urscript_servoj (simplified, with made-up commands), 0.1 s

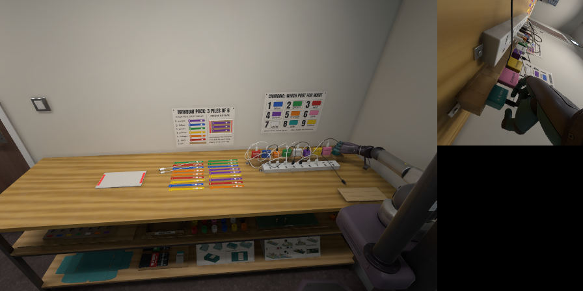R joints 56 109 94 50 156 -47 10, 778 -172 96, 96 8 -28, -8 100 3, 15, tips 16 25 107, 17 68 107, 7 43 70, -10 41 61, -22 40 55. Torso joints 719. Base. Camera -397 624 823, 85 1 -52, 1 -100 0
servoj([0.9714, 1.8982, 1.6359, 0.8777, 2.7146, -0.8154, 0.1693])
rq_move(214)
set_thumb([0.016, 0.025, 0.107])
set_index([0.017, 0.068, 0.107])
set_middle([0.007, 0.043, 0.070])
set_ring([-0.010, 0.041, 0.061])
set_little([-0.022, 0.040, 0.055])
set_torso([0.719])
set_base([0.000, 0.000, 0.0000])

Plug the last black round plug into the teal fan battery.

servoj([0.9713, 1.8978, 1.6356, 0.8794, 2.7143, -0.8135, 0.1699])
set_thumb([0.016, 0.026, 0.107])
set_index([0.017, 0.070, 0.108])
set_middle([0.007, 0.044, 0.073])
set_ring([-0.010, 0.041, 0.064])
set_little([-0.021, 0.040, 0.056])
set_base([0.000, 0.000, 0.0001])
